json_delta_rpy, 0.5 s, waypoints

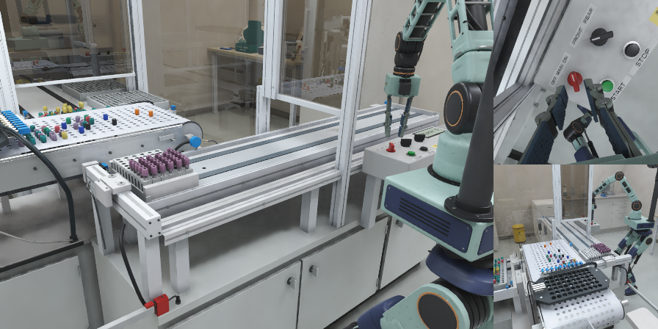R 456 -251 76, 0 0 -100, -56 -83 0, 30. Base. Camera -465 803 472, 82 -44 -37, -47 -88 2

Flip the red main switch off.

{"arm": {"position": {"x": 1.3, "y": 0.5, "z": -39.9}, "rotation": {"roll": -0.1, "pitch": -0.2, "yaw": 0.0}}}
